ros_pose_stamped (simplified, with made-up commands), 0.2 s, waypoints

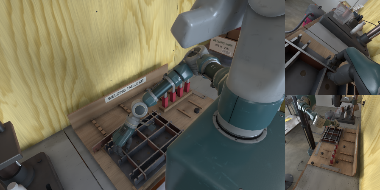R 434 4 57, 0 10 -99, 6 99 10, 6, tips 15 36 124, 24 57 126, 6 57 125, -10 42 56, -22 41 51. Base. Camera 17 239 749, 58 -53 -62, -70 -71 -6
pose: {position: {x: 0.4338, y: 0.0042, z: 0.0572}, orientation: {x: -0.029, y: -0.998, z: -0.052, w: 0.002}}
gripper: {position: 0.0063}
thumb: {thumb_x: 0.0148, thumb_y: 0.0359, thumb_z: 0.1245}
index: {index_x: 0.0238, index_y: 0.0572, index_z: 0.1255}
middle: {middle_x: 0.0057, middle_y: 0.0573, middle_z: 0.1254}
ring: {ring_x: -0.0101, ring_y: 0.0422, ring_z: 0.0562}
little: {little_x: -0.0218, little_y: 0.0411, little_z: 0.0510}
base: {forward: 0.0000, left: 0.0000, turn_left: 0.000}

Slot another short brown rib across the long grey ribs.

pose: {position: {x: 0.4339, y: 0.0036, z: 0.0565}, orientation: {x: -0.029, y: -0.998, z: -0.051, w: 0.003}}
gripper: {position: 0.0097}
thumb: {thumb_x: 0.0149, thumb_y: 0.0351, thumb_z: 0.1245}
index: {index_x: 0.0237, index_y: 0.0594, index_z: 0.1255}
middle: {middle_x: 0.0057, middle_y: 0.0584, middle_z: 0.1254}
ring: {ring_x: -0.0105, ring_y: 0.0416, ring_z: 0.0569}
little: {little_x: -0.0214, little_y: 0.0411, little_z: 0.0508}
base: {forward: -0.0001, left: -0.0009, turn_left: 0.000}
